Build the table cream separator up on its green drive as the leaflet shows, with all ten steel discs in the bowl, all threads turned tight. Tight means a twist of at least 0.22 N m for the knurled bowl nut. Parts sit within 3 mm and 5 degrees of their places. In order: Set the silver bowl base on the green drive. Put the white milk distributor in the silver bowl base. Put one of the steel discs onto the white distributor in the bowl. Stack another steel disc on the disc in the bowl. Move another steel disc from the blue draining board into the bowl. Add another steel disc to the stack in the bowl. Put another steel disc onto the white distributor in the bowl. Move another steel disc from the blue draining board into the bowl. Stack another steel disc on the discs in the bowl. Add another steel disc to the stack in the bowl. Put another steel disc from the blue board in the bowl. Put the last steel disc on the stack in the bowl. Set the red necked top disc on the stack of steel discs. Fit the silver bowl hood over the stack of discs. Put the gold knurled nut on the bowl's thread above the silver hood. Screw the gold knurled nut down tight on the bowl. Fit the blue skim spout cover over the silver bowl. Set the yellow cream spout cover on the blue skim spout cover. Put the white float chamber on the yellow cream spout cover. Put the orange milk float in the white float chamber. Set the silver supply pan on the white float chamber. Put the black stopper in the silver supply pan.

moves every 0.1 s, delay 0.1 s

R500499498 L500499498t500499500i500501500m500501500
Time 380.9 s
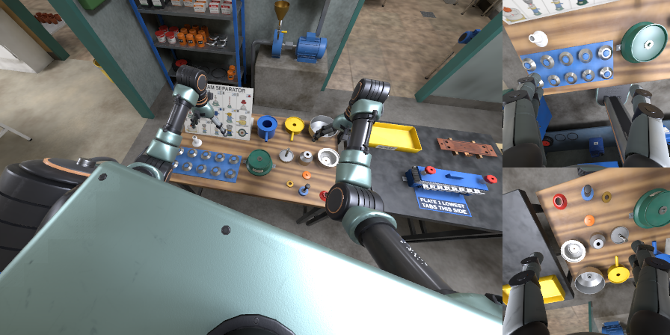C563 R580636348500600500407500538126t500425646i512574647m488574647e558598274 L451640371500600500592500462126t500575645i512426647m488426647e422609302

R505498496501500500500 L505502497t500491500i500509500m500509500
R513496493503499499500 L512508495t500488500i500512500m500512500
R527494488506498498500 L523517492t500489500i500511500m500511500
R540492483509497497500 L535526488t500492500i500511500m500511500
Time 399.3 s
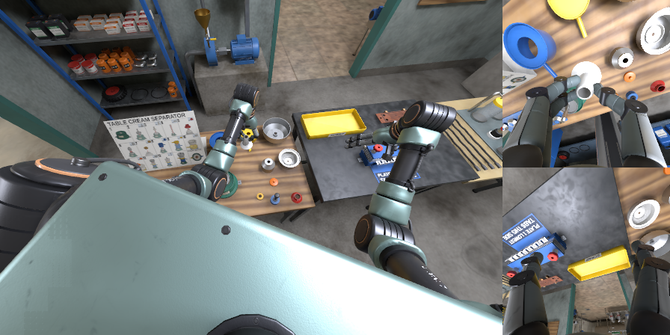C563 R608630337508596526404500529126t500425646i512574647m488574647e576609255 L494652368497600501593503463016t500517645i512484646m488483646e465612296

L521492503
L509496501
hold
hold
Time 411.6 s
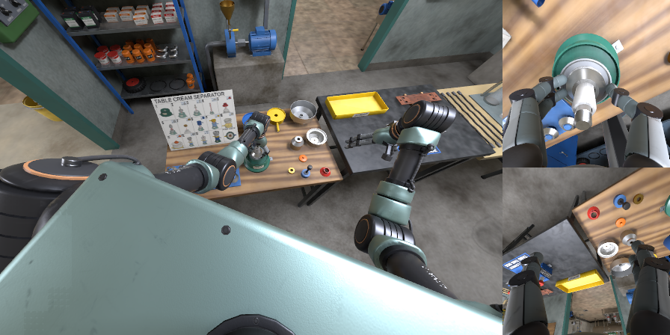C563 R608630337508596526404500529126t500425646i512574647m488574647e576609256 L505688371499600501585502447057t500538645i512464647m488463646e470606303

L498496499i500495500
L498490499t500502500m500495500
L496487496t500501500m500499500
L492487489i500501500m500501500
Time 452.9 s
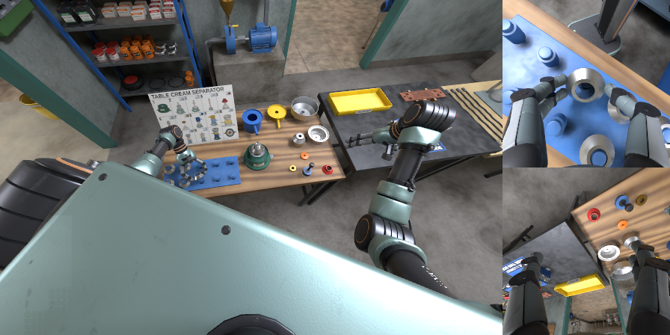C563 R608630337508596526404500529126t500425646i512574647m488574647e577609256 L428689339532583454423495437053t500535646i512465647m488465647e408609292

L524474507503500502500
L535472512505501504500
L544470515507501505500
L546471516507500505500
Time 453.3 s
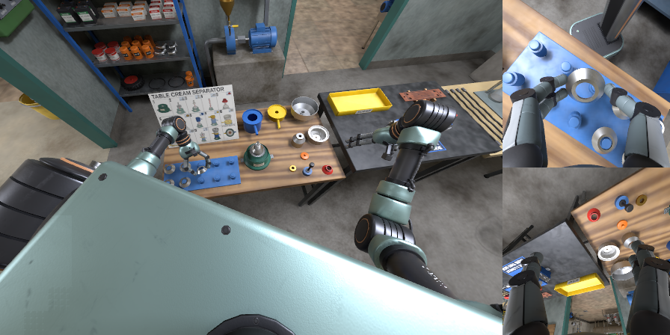C563 R608630337508596526404500529126t500425646i512574647m488574647e577609256 L437678342528586458422495437053t500535646i512465647m488465647e407610290

L547473516508500505500
L547475517508501505500
L546478517508501505500
L548479519509501505500
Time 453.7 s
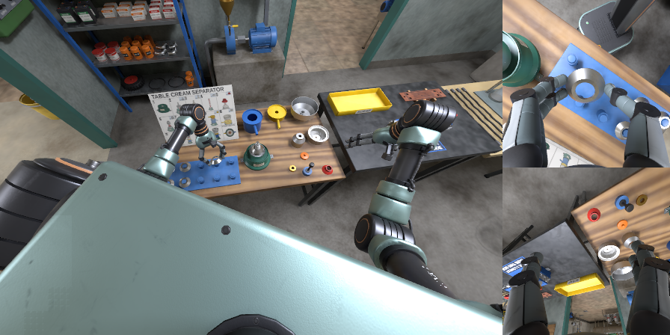C563 R608630337508596526404500529126t500425646i512574647m488574647e576609256 L457667350521592468422496437053t500535646i512465647m488465647e420614292

L548481519509501505500
L549483519510502506500
L549485519510502506500
L550486520510502506500
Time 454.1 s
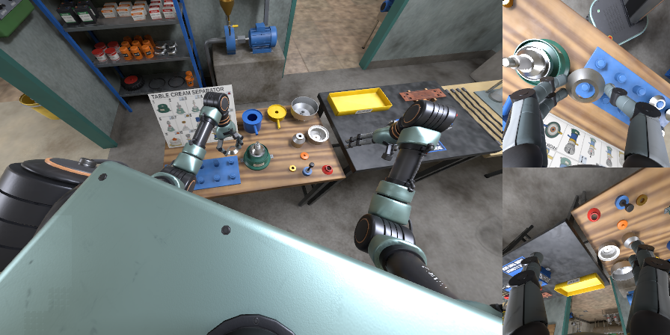C563 R608630337508596526404500529126t500425646i512574647m488574647e576609256 L477659358513597481421498438053t500535646i512465647m488465647e441616296

L547488520510501506500
L547491520511501506500
L538497516509501505500
L525503510506501503500
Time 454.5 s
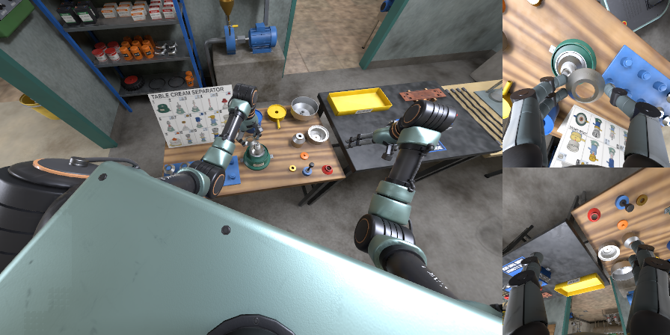C563 R608630337508596526404500529126t500425646i512574647m488574647e576609255 L500655368503600496420501440053t500535646i512465647m488465647e467609298

L511512504504501501500
L503520501
L499523499
L498518499
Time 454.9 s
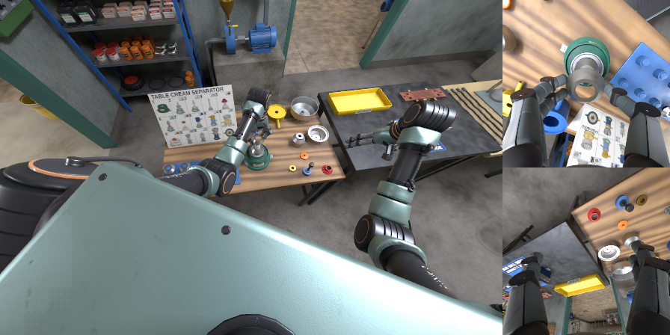C563 R608630337508596526404500529126t500425646i512574647m488574647e576609255 L505661370501600501419502441053t500535646i512465647m488465647e469609298

L499511499
hold
hold
hold
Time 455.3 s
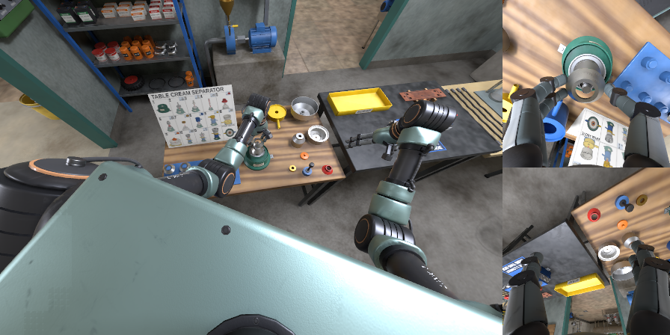C563 R608630337508596526404500529126t500425646i512574647m488574647e576609255 L505665370502600501419502441053t500535646i512465647m488465647e469609298

L498506499
L497513499
L497518499
L498520499
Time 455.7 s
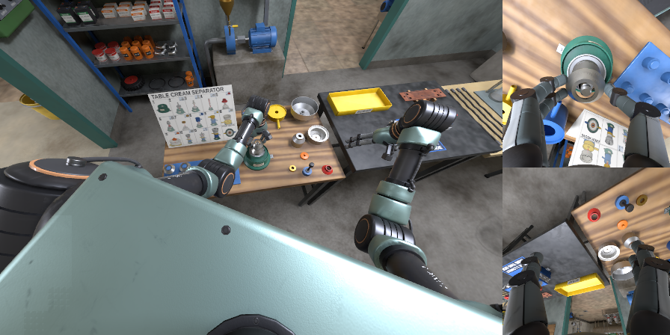C563 R608630337508596526404500529126t500425646i512574647m488574647e576609256 L504668370502600501419502441053t500535646i512465647m488465647e469609298

L500519499
L500517499t500492499i500507499m500506499
L500510499t500497500i500502500m500502500
L499504499t500501500i500499500m500499500
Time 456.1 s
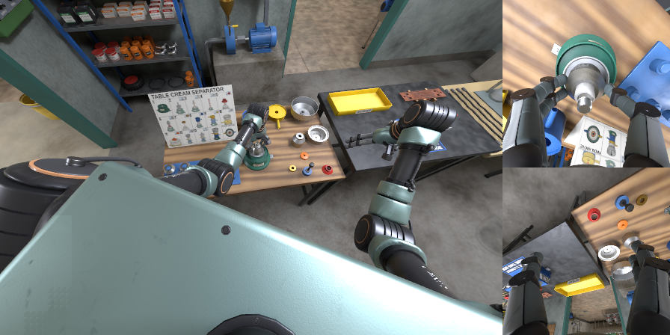C563 R608630337508596526404500529126t500425646i512574647m488574647e576609255 L504677370501600501419502441053t500535646i512465647m488465647e468609299

L499501499t500502500i500498500m500498500
Lt500503500i500497500m500497500
Lt500503500i500496500m500496500
Li500497500
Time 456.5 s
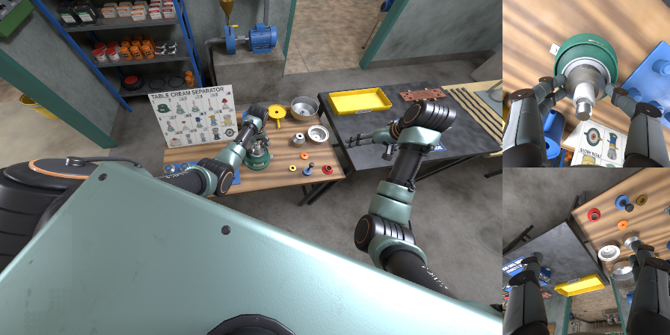C563 R608630337508596526404500529126t500425646i512574647m488574647e576609256 L504678370502600501419502441058t500538646i512463647m488462647e468609299

L500497499t500502500m500499500
L500490499
L499480499
L497466499
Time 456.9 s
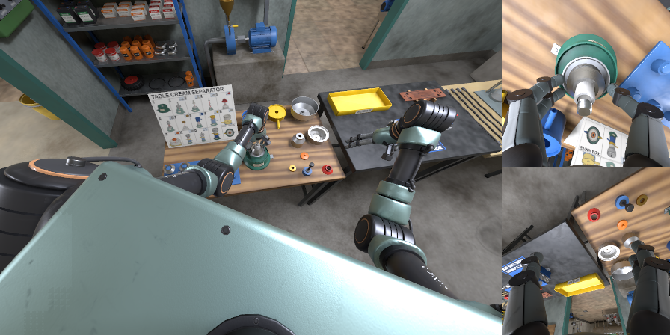C563 R608630337508596526404500529126t500425646i512574647m488574647e576609255 L504676370502600501419502441062t500540646i512461647m488460647e468609298

L494456499
L488456498
L481464498
L474478499499499500500
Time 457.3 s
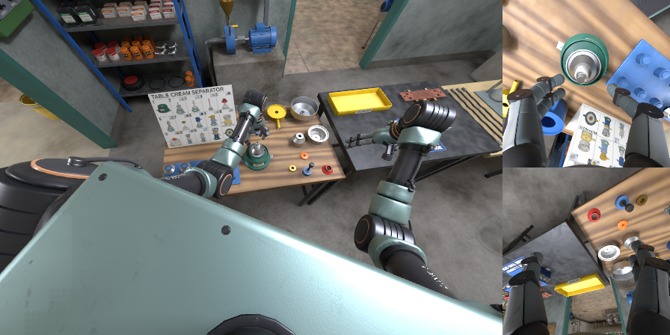C563 R608630337508596526404500529126t500425646i512574647m488574647e576609256 L501659370502600501419502441063t500540646i512461647m488460647e467610297

L469493499
L461509498
L456519497
L453523496500499500500
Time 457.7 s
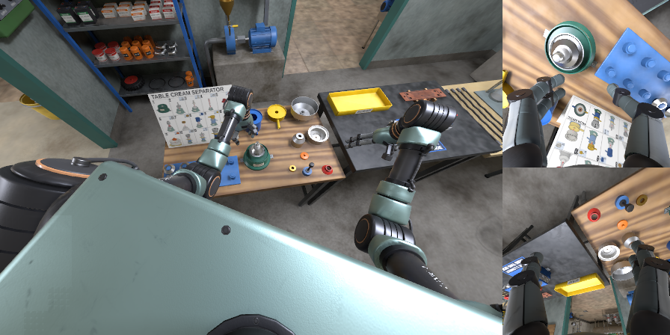C563 R608630337508596526404500529126t500425646i512574647m488574647e576609255 L486658370502600500420502440063t500540646i512461647m488460647e458613297

L451523494
L450521492
L450519491
L450517490
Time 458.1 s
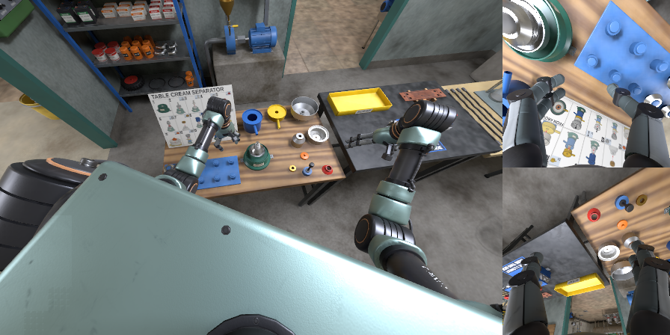C563 R608630337508596526404500529126t500425646i512574647m488574647e576609255 L466668368502600500420502440063t500540646i512461647m488460647e440617293

L449516488
L450513488500499500500
L449512487
L449512487
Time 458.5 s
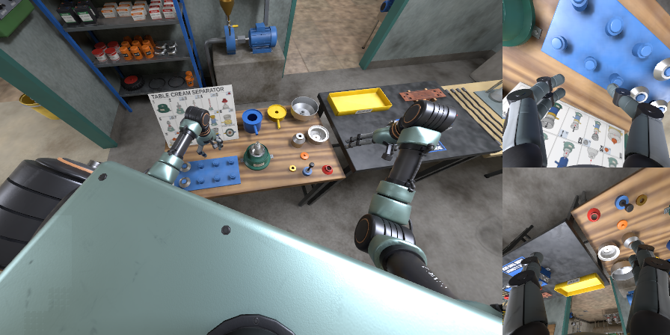C563 R608630337508596526404500529126t500425646i512574647m488574647e576609256 L444675364502600500421502439063t500540646i512461647m488460647e420616288

L450511486
L450511486
L450512486501499501500
L452514487
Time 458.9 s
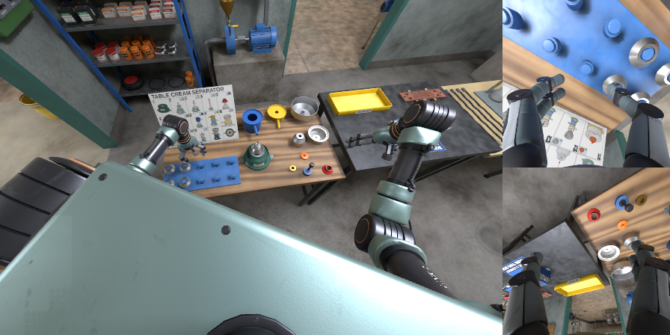C563 R608630337508596526404500529126t500425646i512574647m488574647e577609256 L420681358501600501421502439063t500540646i512461647m488460647e397607282

L456515487
L470513491
L484512495
L495511497
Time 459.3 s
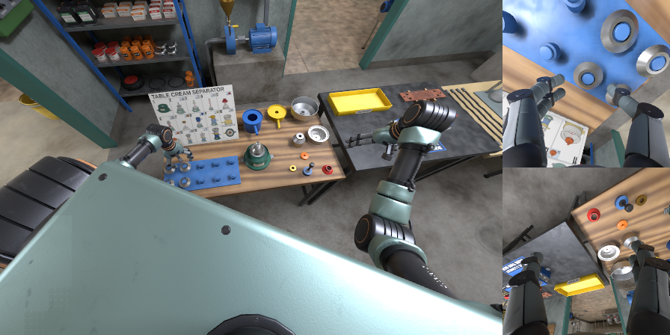C563 R609630337508596526404500529126t500425646i512574647m488574647e577609256 L407687355501600501421502438063t500540646i512461647m488460647e391603280

L500510498
L501506499
hold
hold
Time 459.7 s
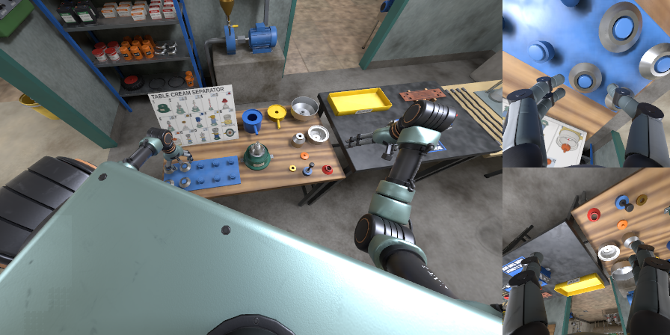C563 R608630337508596526404500529126t500425646i512574647m488574647e577609256 L406690354501600501421502438063t500540646i512461647m488460647e392604280

R500499498
hold
L501504499
L502510499500501500500
L502514499
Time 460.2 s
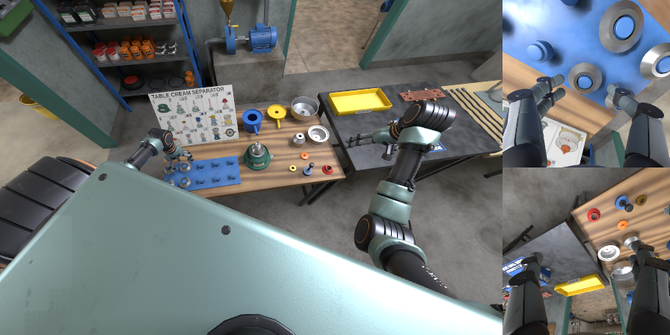C563 R608630337508596526404500529126t500425646i512574647m488574647e577609256 L406693354501600501421502439063t500540646i512461647m488460647e394605280

L501514499t500496500i500504500m500504500
L500510499500500500500t500495500i500505500m500505500
L500505499t500495500i500505500m500505500
Lt500495500i500505500m500505500
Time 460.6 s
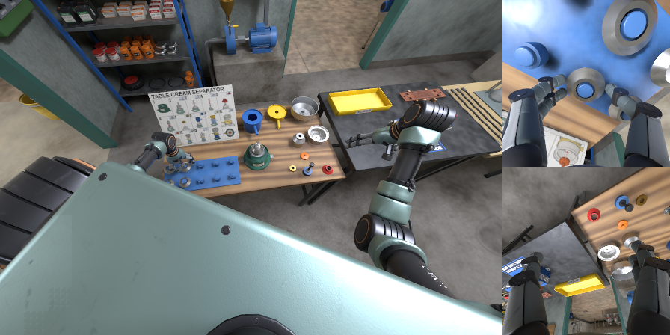C563 R608630337508596526404500529126t500425646i512574647m488574647e577609256 L406698354501600501421501439055t500537646i512464647m488464647e398607281

Lt500498499i500501499m500501499
L500499499t500494499i500504499m500504499
L500498499t500490498i500507499m500507499
L500491499t500489498i500508499m500508499
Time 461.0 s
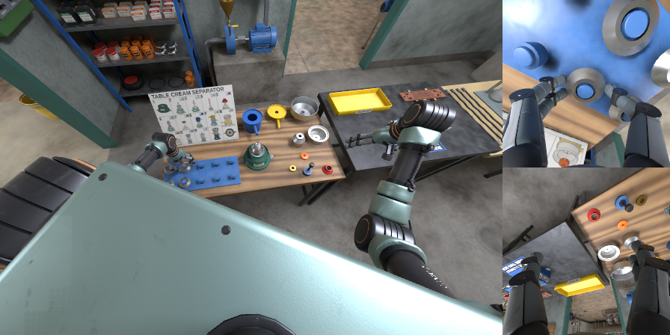C563 R608630337508596526404500529126t500425646i512574647m488574647e577609256 L407698354501600501421501439054t500536646i512465646m488465647e398608281

L501483499i500509499m500509499
L504480499t500489498
L509480500
L523477503m500508499
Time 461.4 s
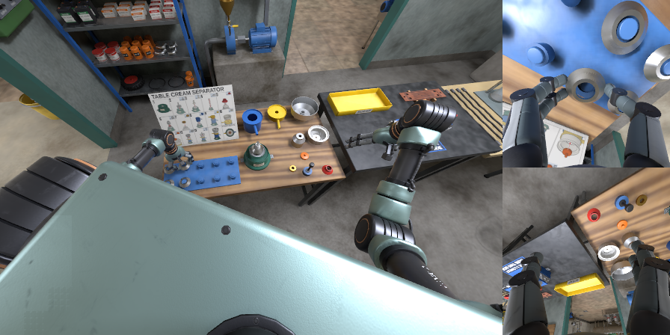C563 R608630337508596526404500529126t500425646i512574647m488574647e577609256 L408691355501600501421501439052t500535645i512465646m488466647e395606280

L536473506
L545472508
L548472508
L548474507
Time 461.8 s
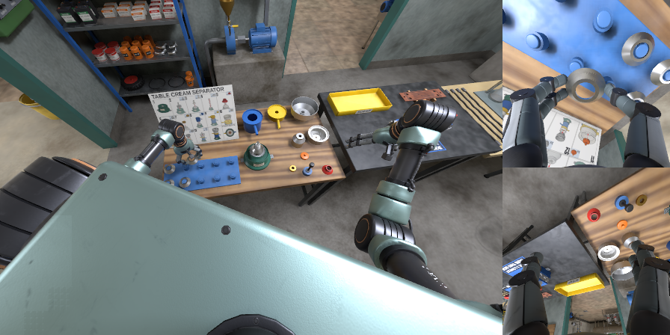C563 R608630337508596526404500529126t500425646i512574647m488574647e577609256 L425679358501600501421501439052t500535645i512465646m488465647e401609282

L549474507
L548477507
L550477508
L551479508
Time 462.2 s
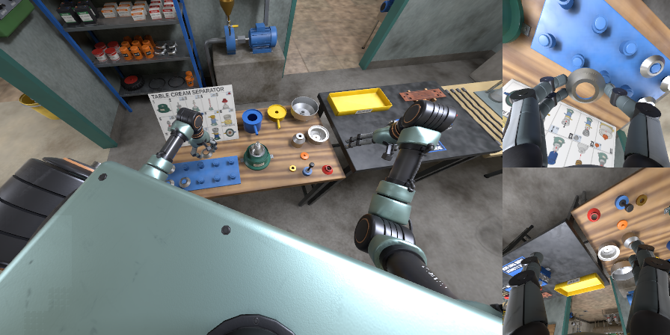C563 R608630337508596526404500529126t500425646i512574647m488574647e577609256 L444671361501600501421501439052t500535645i512465646m488465647e412614285

L551481508
L552482508
L551484508
L551486507
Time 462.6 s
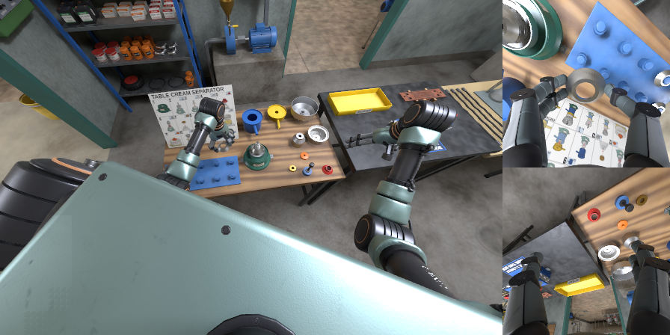C563 R608630337508596526404500529126t500425646i512574647m488574647e576609256 L468662365501600501421501439052t500535645i512465646m488465647e439618291

L553487507
L554489508
L552492508
L550497507
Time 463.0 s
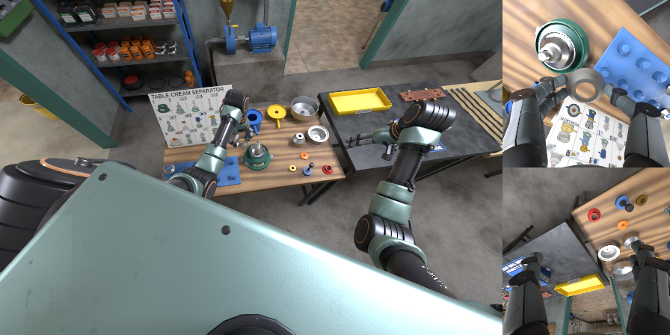C563 R608630337508596526404500529126t500425646i512574647m488574647e576609256 L488658368501600501421501439052t500535645i512465646m488465647e455615294

L543502506
L529509504
L515514502
L504515500
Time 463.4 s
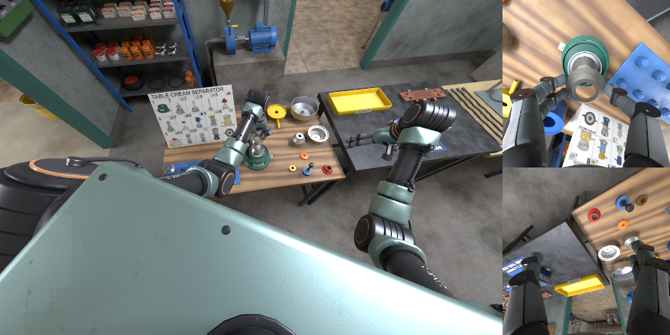C563 R608630337508596526404500529126t500425646i512574647m488574647e576609255 L504661370501600501421501439052t500535645i512465647m488465647e469609298

L500512499
L499506498
hold
L499499499
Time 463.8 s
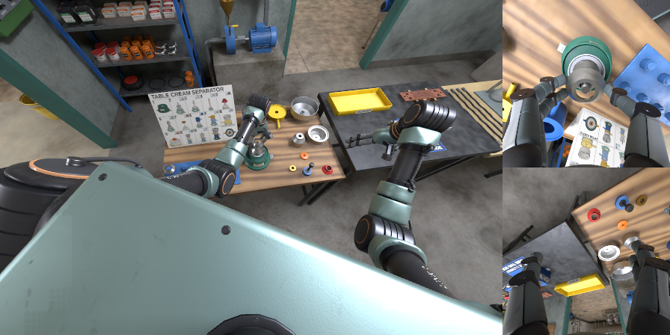C563 R608630337508596526404500529126t500425646i512574647m488574647e576609255 L505665370501600501421501439052t500535645i512465647m488465647e469609298

hold
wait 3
L499500500
hold
L499499499
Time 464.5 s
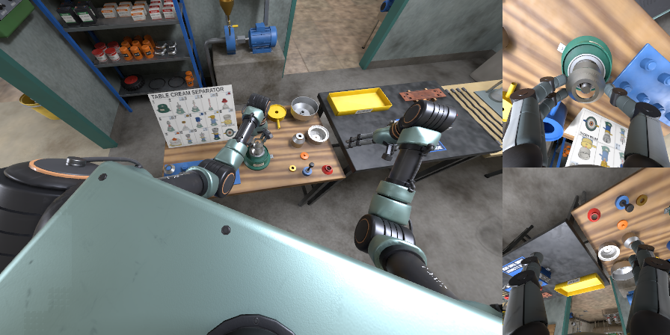C563 R608630337508596526404500529126t500425646i512574647m488574647e576609255 L505666370501600501421501439052t500535645i512465647m488465647e469609298

hold
hold
L499505499
L499511499
L498516500499500499500
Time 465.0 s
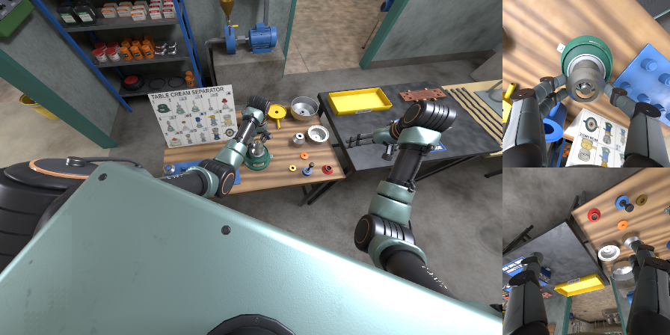C563 R608630337508596526404500529126t500425646i512574647m488574647e576609255 L505667370501600501421501439052t500535645i512465647m488465647e469609298

L499518500
L499519500
L500516499t500492499i500506499m500506499
L499510499t500497500i500502500m500502500
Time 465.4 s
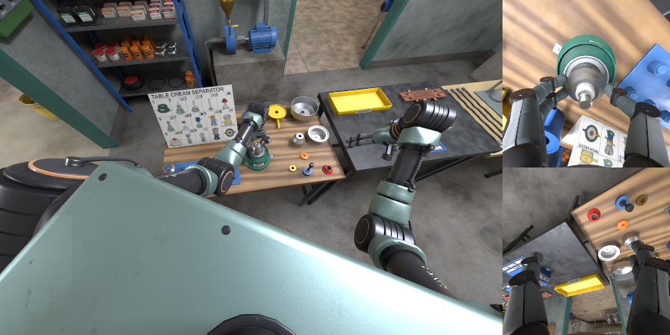C563 R608630337508596526404500529126t500425646i512574647m488574647e576609255 L504675370502600500421501439052t500535645i512465647m488465647e468609299

L499504499t500501500i500499500m500499500
Lt500502500i500498500m500498500
L500499499t500503500i500497500m500497500
Lt500503500i500496500m500496500
Li500497500m500497500
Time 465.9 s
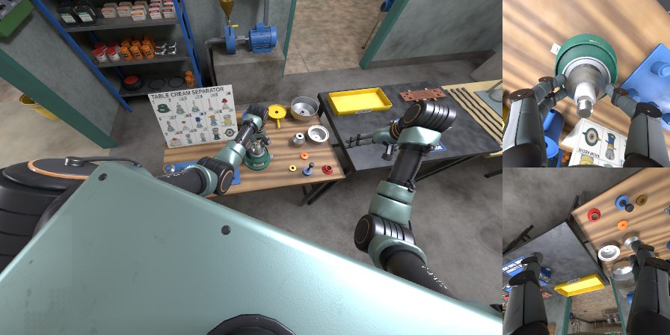C563 R608630337508596526404500529126t500425646i512574647m488574647e576609255 L504677371502600500421501439058t500538646i512463647m488463647e468609299

Lt500502500
L499492498
L499483498
L497468498
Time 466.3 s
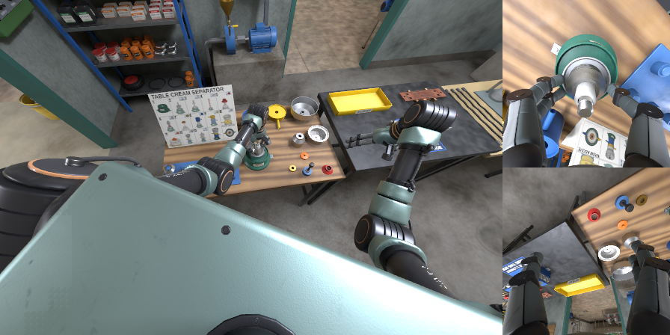C563 R608630337508596526404500529126t500425646i512574647m488574647e576609255 L504676370502600500421501439062t500540646i512461647m488461647e468609299

L495455497
L489454495
L483464492
L475478490
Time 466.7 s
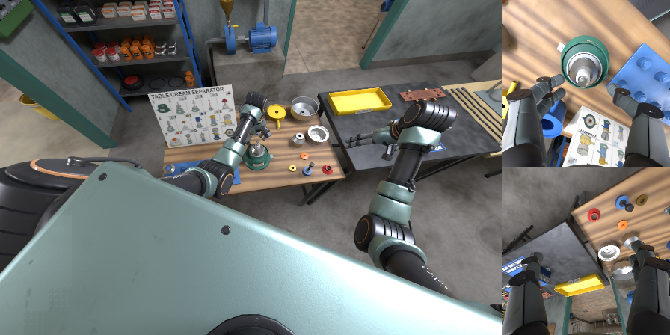C563 R608630337508596526404500529126t500425646i512574647m488574647e576609255 L501659369502600500421502439062t500540646i512461647m488461647e466611297

L469492488500500501500
L461505485
L456515482
L453520481
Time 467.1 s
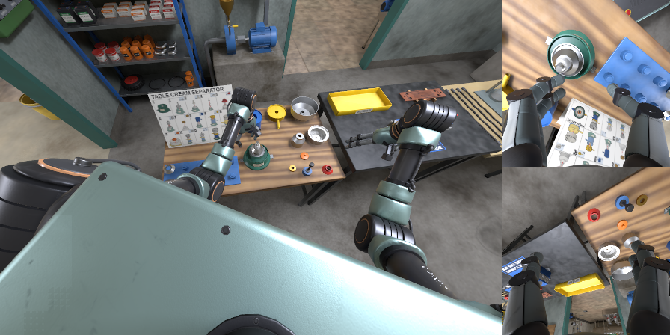C563 R608630337508596526404500529126t500425646i512574647m488574647e576609255 L490656365501600501421502439062t500540646i512461647m488461647e459615292

L452520480
L452519480
L452518480
L452517479
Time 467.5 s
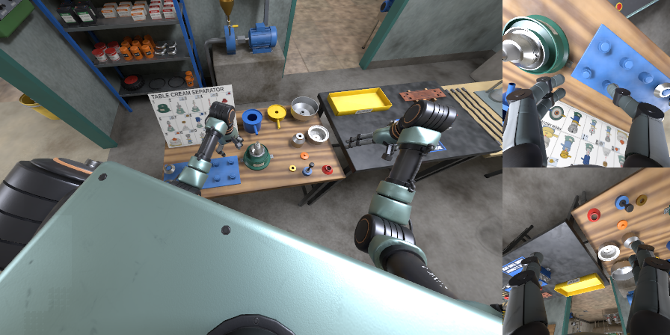C563 R608630337508596526404500529126t500425646i512574647m488574647e576609256 L470664357501600501421501439062t500540646i512461647m488461647e439620284

L453515479
L452514479
L452514479
L452514479
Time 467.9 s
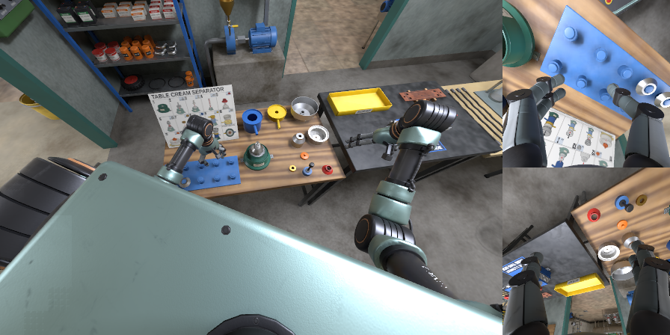C563 R608630337508596526404500529126t500425646i512574647m488574647e576609256 L449672349501600500421501439062t500540646i512461647m488461647e416618276

L451514478
L451514478
L452515478
L455515480
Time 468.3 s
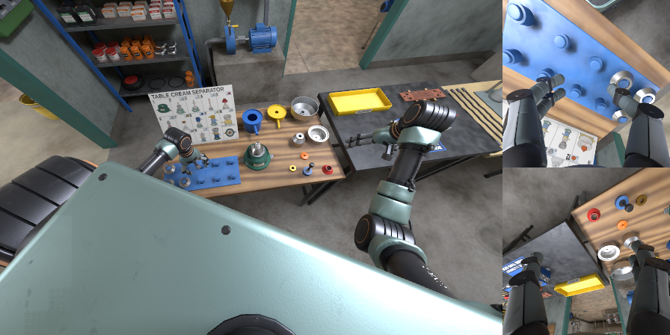C563 R608630337508596526404500529126t500425646i512574647m488574647e577609256 L429678340501600500421501439062t500540646i512461647m488461647e392606270

L457516481
L468515485
L482513491501500500500
L492512495
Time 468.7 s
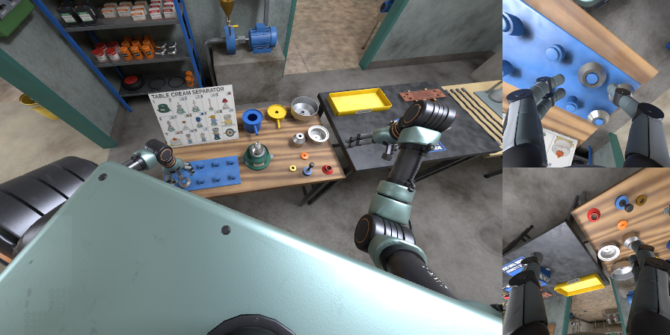C563 R609630337508596526404500529126t500425646i512574647m488574647e577609256 L412685333502600500421501439062t500540646i512461647m488461647e380594267

L498512497
L501507499
hold
hold
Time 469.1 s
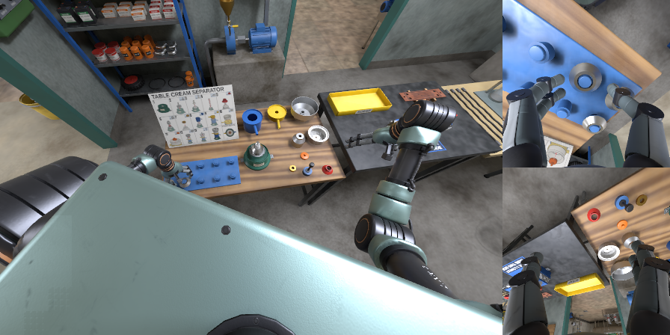C563 R608630337508596526404500529126t500425646i512574647m488574647e577609256 L409690332501600501421502439062t500540646i512461647m488461647e381596266

hold
hold
L501499498
L502499498
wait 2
